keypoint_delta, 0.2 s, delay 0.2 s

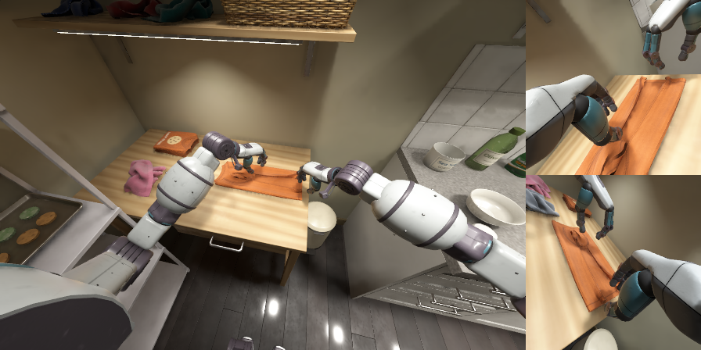R 188 598 481, -8 98 17, -46 -19 87, 39, tips 22 29 153, 30 88 154, 6 89 154. L -30 578 573, 11 98 14, -72 18 -67, 39, tips 21 -29 153, 30 -88 154, 6 -88 154. Base. Head 12 48. Camera 1507, 0 74 67, 100 0 0

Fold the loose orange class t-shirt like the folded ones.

R503501500505499494488506473t500500500i500499500m500499500 L555497532495499496504505470t500497500i500502500m500501500 B500500500
